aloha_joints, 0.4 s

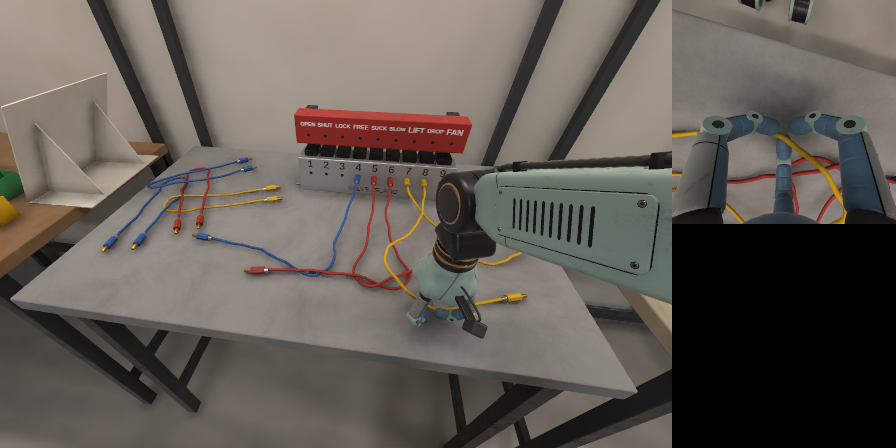R joints -15 -4 112 -4 58 -57, 380 94 874, 1 0 -100, 27 96 0, 12, tips 0 -14 133, 12 7 132, -12 7 132. Torso joints 66. Base. Camera 92 222 1318, 75 11 -66, 14 -99 0
[-0.270, -0.073, 1.958, -0.075, 1.019, -0.994, 0.08, 0.000, -0.014, 0.133, 0.012, 0.007, 0.132, -0.012, 0.007, 0.132, 0.066, 0.000, 0.000, 0.000]

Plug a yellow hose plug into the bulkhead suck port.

[-0.269, -0.069, 1.964, -0.075, 1.008, -0.994, 0.41, 0.000, -0.036, 0.137, 0.031, 0.018, 0.137, -0.032, 0.018, 0.137, 0.066, 0.000, 0.000, 0.000]
